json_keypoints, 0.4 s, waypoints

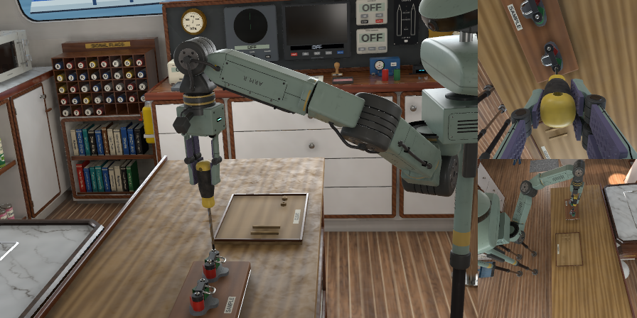R 730 187 246, 0 1 -100, 90 -44 0, 31. Base. Camera 584 1419 685, 6 -95 -31, -100 -4 -7
{"arm": {"points": [730.3, 186.6, 365.5, 707.6, 198.6, 245.5, 753.4, 176.0, 245.5]}, "base": [0.0, 0.0, 0.000]}

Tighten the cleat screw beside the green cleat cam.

{"arm": {"points": [729.4, 186.1, 362.5, 727.4, 196.2, 242.5, 730.6, 176.4, 242.4]}, "base": [-0.2, 0.0, 0.000]}
